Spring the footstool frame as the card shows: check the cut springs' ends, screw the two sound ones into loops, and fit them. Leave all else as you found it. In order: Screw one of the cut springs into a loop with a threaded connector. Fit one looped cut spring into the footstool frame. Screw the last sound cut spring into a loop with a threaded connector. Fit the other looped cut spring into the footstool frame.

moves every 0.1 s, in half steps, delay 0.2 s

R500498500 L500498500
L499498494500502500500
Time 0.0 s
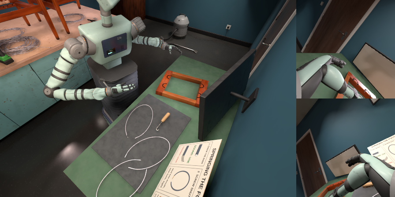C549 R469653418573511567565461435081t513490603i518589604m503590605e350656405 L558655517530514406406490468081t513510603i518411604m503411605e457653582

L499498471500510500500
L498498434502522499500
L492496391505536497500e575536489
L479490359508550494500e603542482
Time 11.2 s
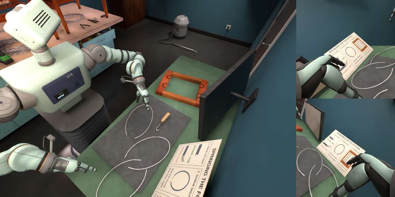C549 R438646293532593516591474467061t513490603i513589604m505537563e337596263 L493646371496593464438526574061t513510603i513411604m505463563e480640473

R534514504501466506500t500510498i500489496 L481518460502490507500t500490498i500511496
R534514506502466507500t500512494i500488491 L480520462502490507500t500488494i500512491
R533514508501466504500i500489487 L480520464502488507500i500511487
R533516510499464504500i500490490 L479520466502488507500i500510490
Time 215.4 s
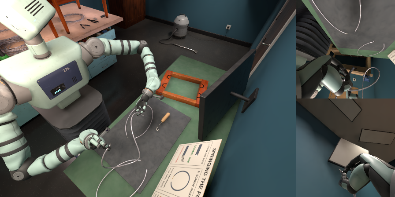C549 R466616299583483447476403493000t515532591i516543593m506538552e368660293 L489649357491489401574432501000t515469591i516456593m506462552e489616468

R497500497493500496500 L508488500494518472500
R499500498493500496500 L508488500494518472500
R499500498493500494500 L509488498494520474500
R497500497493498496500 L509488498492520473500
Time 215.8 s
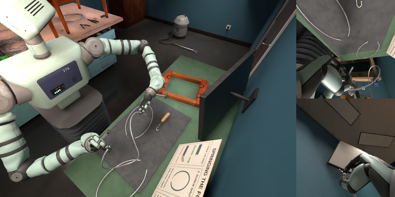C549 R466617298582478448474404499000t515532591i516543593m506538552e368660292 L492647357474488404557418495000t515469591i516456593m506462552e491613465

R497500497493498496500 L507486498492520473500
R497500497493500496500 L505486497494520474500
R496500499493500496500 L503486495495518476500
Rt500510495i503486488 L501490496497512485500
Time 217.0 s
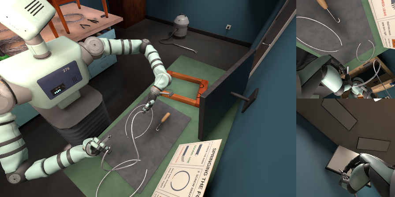C549 R466618298582470451469405507000t515532591i516543592m506538552e368658291 L494644357448494415526404491000t515469591i516456593m506462552e494610460

hold
hold
hold
hold
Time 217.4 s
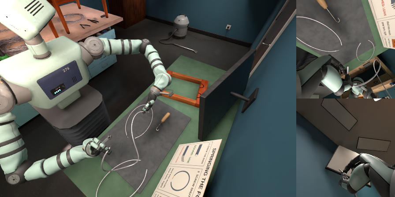C549 R466618297582470451469405507000t515532591i516543592m506538552e368658290 L494643357448494415526404491000t515469591i516456593m506462552e494610460

R498496501504500501500 L492504500502492511500
R497494503505500503500 L487510503505482524500
R497492503507500504500 L486510505507480529500
R495492503507500504500 L486508505507480529500
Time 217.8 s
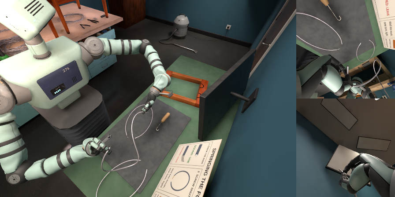C549 R466618297582471450470405505000t515532591i516543592m506538552e368658290 L493645357453491412532406492000t515469591i516456593m506462552e493611460

R498494501507500504500 L485508503506480528500
R498494501507502504500 L485508501506478526500
R497494503507502504500 L485506501508478527500
R497494503507500504500 L485504501507480529500
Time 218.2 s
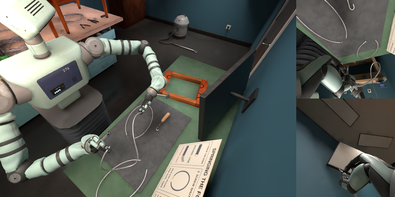C549 R466617298582477448473404500000t515532591i516543592m506538552e368659291 L491647357470488405554416494000t515469591i516456593m506462552e491614464

R497494503507500504500 L484504498506482528500
R497494503507500504500 L484504498506482528500
R498492501507500504500 L486500497506482528500
R498492501507500504500 L486498497506482528500e497502505
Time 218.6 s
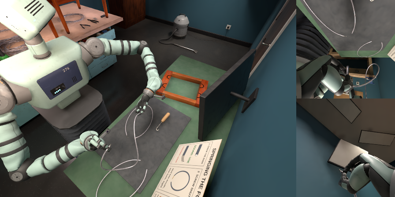C549 R466617299583483447476403494000t515532591i516543592m506538552e368660293 L489649357488488401571430500000t515469591i516456593m506462552e489616467

R497494503507500504500 L485498494505482530500
R497494503507500504500 L485496494505482530500
R497492503509500504500 L487496493505484530500
R497492505509500504500 L487494493505484530500
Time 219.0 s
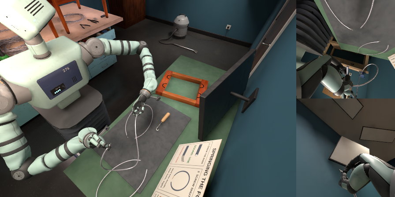C549 R466616299583489446479403489000t515532591i516543592m506538552e369661294 L487649356505492400585448508000t515469591i516456593m506462552e488617469

R499492506507500504500 L485494492505484532500
R499492504507500504500 L484492490505486532500
R497492505507498504500 L486492490505486530500
R497492505507498504500 L486492490505484530500
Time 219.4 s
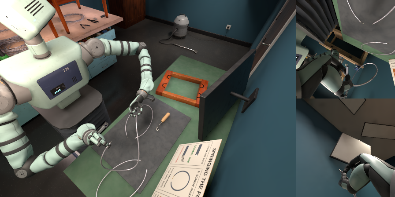C549 R466615300584496445483403481000t515532591i516543592m506538552e370662297 L485649353520500402594472519000t515469591i516456593m506462552e487620470

R499492504507498504500 L486492490505484530500
R499492504505498503500 L484492488505484530500
R497492503505498503500 L484492488505484530500
R497494503505498505500 L484492488507484531500
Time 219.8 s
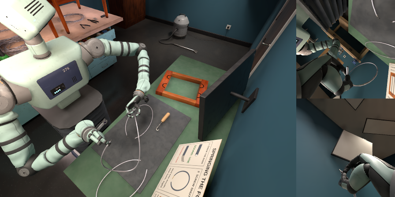C549 R467614301585501447486404476000t515532591i516543592m506538552e370663298 L483648352530508405595491529000t515469591i516456593m506462552e486621470

R498496501503498505500 L484492488507482529500
R496496499503498505500 L484494488508482527500
R495498497503496505500 L483498486510482527500
R493502494501496504500 L483502484512480528500
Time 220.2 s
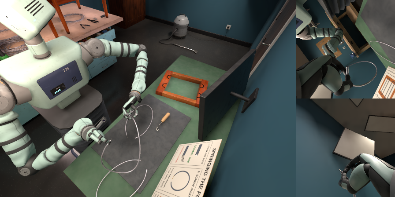C549 R467614302585506448490404473000t515532591i516543592m506538552e371663299 L480648349539521410590511542000t515469591i516456593m506462552e486623469

R492506492499496506500 L486506482512480526500
R490508491499496506500 L486508482515480524500
R488510489499494506500e479490478 L484512482517480525500
R486512488499494506500e475488475 L486516480517480525500t502485491i504515488
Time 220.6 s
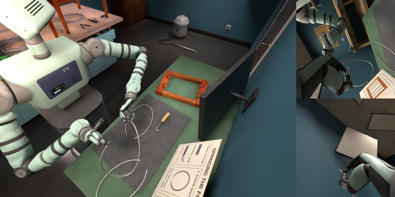C549 R466615301586510451495404473000t515532591i516543592m506538552e368663297 L478649345546538420579525556000t515469591i516456593m506462552e487625465

R485514486497496505500 L486518480517480523500t502483489i504517486
R485516486497496505500 L486520480518480521500t503480487i505519484
R485518486496494507500 L484522482518480521500t503479485i505520482
R485516486494494507500 L484522482520478521500t504477483i506522480
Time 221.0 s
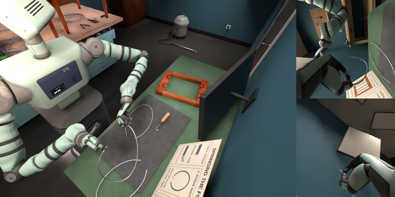C549 R463619298588513454500403474000t515532591i516543592m506538552e362661292 L475655341548557433564530571000t515469591i516456593m506462552e490627457

R485516486495494505500 L484522482520478521500t504476481i506522478
R482518488495494505500 L481522483520480521500
R480518489494494507500 L479524485520480519500t504477483i506521480
R478520490494494507500 L477524486522480520500
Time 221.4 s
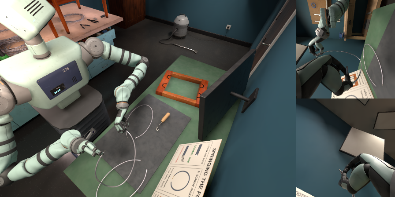C549 R460624295589515458506403478000t515532591i516543592m506538552e355658288 L472661337547573451546527584000t515468591i516457593m506462552e490632448

R473522493492494506500 L474528490522480520500t504476482i506522479
R466524494492494506500e455476483 L469534492522480520500
R462528497494494507500e452476486 L462538495522480520500t504478484i506521481
R459532500494494507500e449478492 L460540496522480518500t503481487i505518484
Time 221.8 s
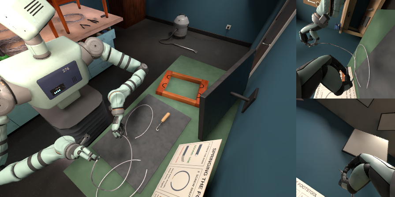C549 R455629293590518461512402484000t515532591i516543592m506538552e346655285 L467669335540587471528518594000t515468591i516457593m506462552e489637437

R456536502493494504500e447480497 L457546500520480517500t502485490i504515488
R453542505493494504500e450482502 L458552504519482517500t502484490i504516487
R456550512495496505500t501511495i504485486e455488508 L458554510517486514500t502486492i503514490
R461554517495498503500t501514493i504483484e466496512 L461556517512490509500i503514489
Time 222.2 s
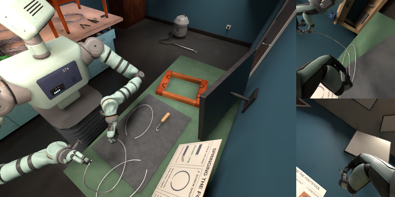C549 R446637292591520464517402489000t515532591i516543592m506538552e334649283 L457679335530595492512505599000t515468591i516456593m506462552e484645427

R464556520t501513494i504484485 L464556520t502487493i503513490
R465560524t501510496i504486487 L465554524
R469560527t500510496 L467548527498502500500
R473556526502500500500 L471542526497502497500
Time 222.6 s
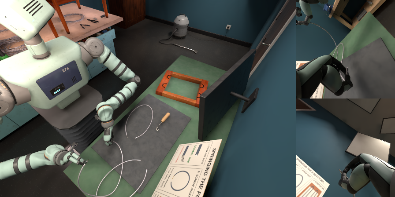C549 R437650296591521465519402492000t515532591i516543592m506538552e325648286 L449693338525597500505498600000t515469591i516456593m506462552e477652425

R484532517 L483524519
hold
hold
hold
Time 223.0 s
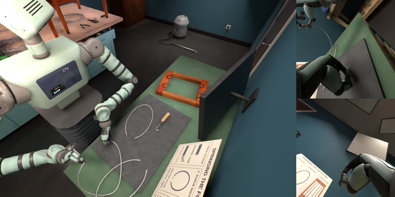C549 R432660300591521465519402491000t515532591i516543592m506538552e322652291 L444700343526597498506500600000t515469591i516456593m506462552e472657430

R500498502
L500498502
Lt501489494i502511492m500501501
Lt501497497i501501496m500501504
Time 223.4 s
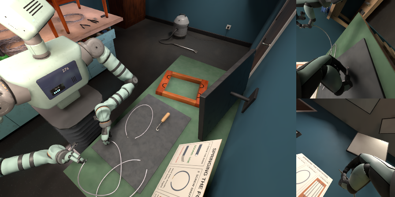C549 R432660300591521465519402491000t515532591i516543592m506538552e322652291 L444700343526597499506500600000t515469591i516456593m506462552e472657430

Lt500507500i499490498m500501506
Lt499510500i498487499m500502507
Lt499512501i498486500m500501506
Lt499507500i498493500
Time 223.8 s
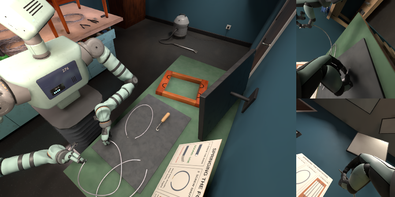C549 R432660300591521465519402491000t515532591i516543592m506538552e322652291 L444700343526597499506500600001t515471590i516451591m506463557e472657430

Lt500502500i500498500
hold
Li500501500
hold
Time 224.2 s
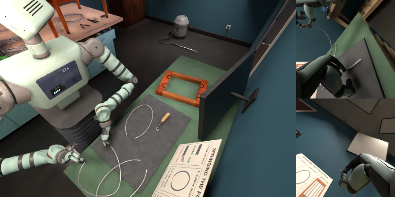C549 R432660300591521465519402491000t515531591i516543592m506538552e322652291 L444700343526597499506500600014t514479591i514442591m506464562e472657430

hold
hold
hold
L501498502
hold
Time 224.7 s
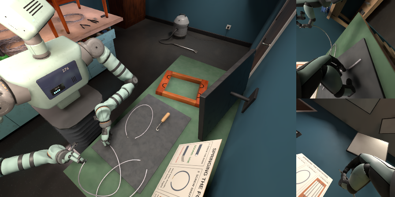C549 R432660300591521465519402491000t515531591i516542592m506538552e322652291 L444700343526597499506500600013t514479591i514442591m506464562e472657430

hold
hold
L497494503501500513500
L497492503502502527500
L495492503501502531500
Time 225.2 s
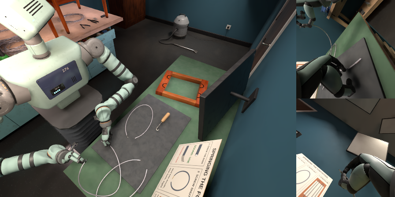C549 R432660300591521465519402491000t515531591i516542592m506538552e322652291 L444700343526597499506500600013t514479591i514442591m506464562e472657431

L497492503501500531500
L497492503503500530500
L495492503503500530500
L495492503503500532500
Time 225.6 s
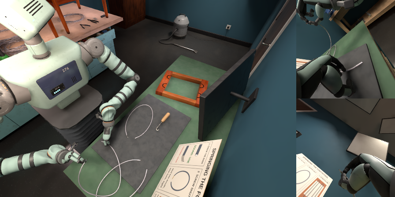C549 R432660300591521465519402491000t515531591i516542592m506538552e322652291 L443699343504600500507500600013t514479591i514442591m506464562e476654433

L495494503503500532500
L495494503501500531500
L497492503501500529500
L497494503502500517500e512486501
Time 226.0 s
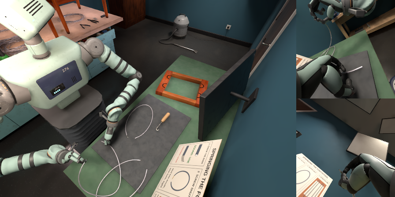C549 R432660300591521465519402491000t515531591i516542592m506538552e322652291 L441698343481598502507499600013t514479591i514442591m506464562e479650434

hold
Rt500511495i503487489
hold
L498498501
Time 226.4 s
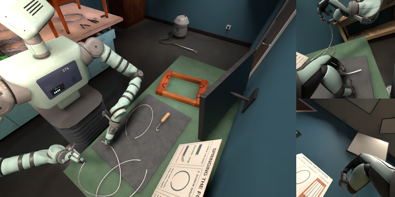C549 R432660300591521465519402491000t515531591i516542592m506538552e322652291 L440697344468595503507500600013t514479591i514442591m506464562e481648434

L490502498500510500500t500497499i500503499
L483506496500522500500t500498500i500501500
L477506494498526501500t500497499i500503499
L477506494500526500500t500499500i500501500
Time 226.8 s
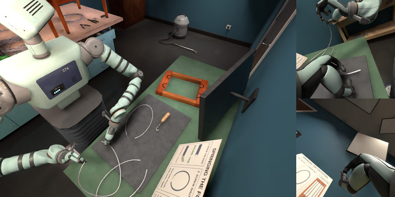C549 R432660300591521465519402491000t515531591i516543592m506538552e322652291 L439698344468595504510499599013t514478590i514443591m506464562e481648433

L479506495500526500500t500499499i500502499
L478506497500526500500t500495498i501506498m500500498
L486502499500516500500t500501501i500500501m500500501
hold
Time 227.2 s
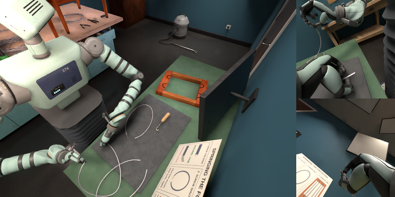C549 R432660300591521465519402491000t515531591i516543592m506538552e322652291 L434700342469594510530500595009t514476590i515445591m506464562e482646427

hold
hold
L500500502i500499500
L500506502
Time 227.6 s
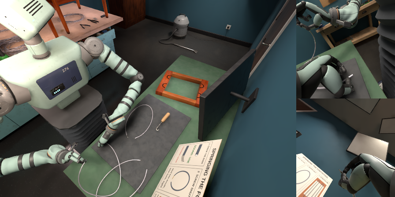C549 R432660300591521465519402491000t515531591i516543592m506538552e322652291 L433701342470594512537500593009t514476591i515446592m506464562e482645424

L500508502
L500506502
L500506502
L500506502
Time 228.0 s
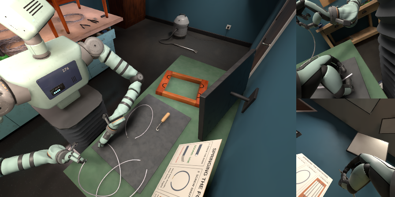C549 R432660300591521465519402491000t515531591i516543592m506538552e322652291 L433702342470594512537500593010t514477591i515445592m506464563e482646424

L500504502
hold
hold
hold
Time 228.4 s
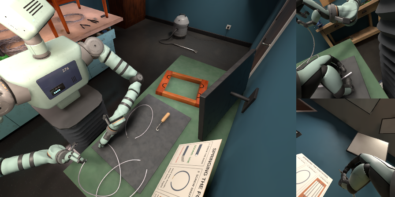C549 R432660300591521465519402491000t515531591i516543592m506538552e322652291 L433704342470594512537500593010t515477590i515445591m506464563e481647424

hold
L500502502
Lt499500500
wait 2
Lt500495500i500504500
hold
Li500504501
Li500504501
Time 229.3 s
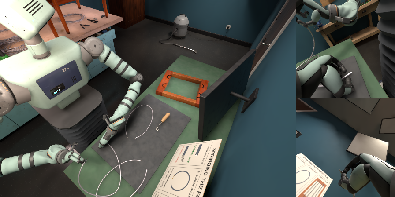C549 R432660300591521465519402491000t515531591i516543592m506538552e322652291 L433704342470594512537500593007t515475590i515446591m506464563e481647424

Li500504501
Li500505500
Lt500498500i501505500
Rt501511494 Lt500497500i501505500
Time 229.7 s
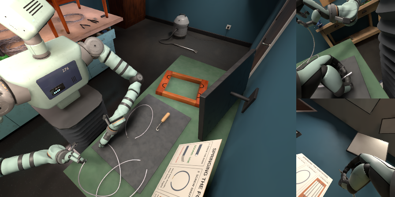C549 R432660300591521465519402491000t515531591i516543592m506538552e322652291 L433704342470594512537500593002t515472590i515451592m506464563e481647424

Li501504500
Lt499497501i500503500
Lt499501500i499500500
Lt500497498i500503498m500500499
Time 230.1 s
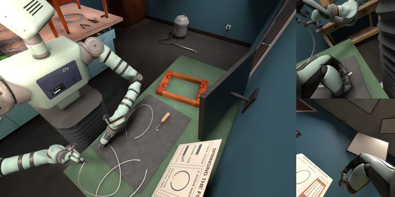C549 R432660300591521465519402491000t515531591i516543592m506538552e322652291 L433704342470594512537500593000t515470590i516456591m506464563e481647424

Li501504498m500500498
Lt500496499
Lm500500498
Lt500495498i500504498
